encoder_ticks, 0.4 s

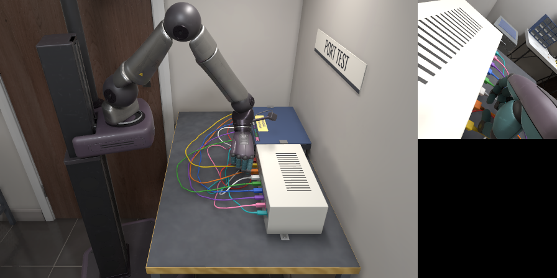R joints 41 47 30 107 105 -63 -35, 437 -236 61, -1 -2 -100, -29 -96 2, 3, tips 18 33 106, 18 61 107, 6 43 73, -10 40 65, -21 39 59. Torso joints 695. Base. Camera 104 -1018 710, 21 82 -52, 97 -26 -1
2509,2585,2389,3266,3244,1327,1648,3,18,33,106,18,61,107,6,43,73,-10,40,65,-21,39,59,695,0,0,2048

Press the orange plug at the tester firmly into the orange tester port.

2502,2605,2378,3261,3226,1337,1669,5,18,32,107,18,62,107,6,43,74,-10,40,66,-21,39,60,695,0,0,2048
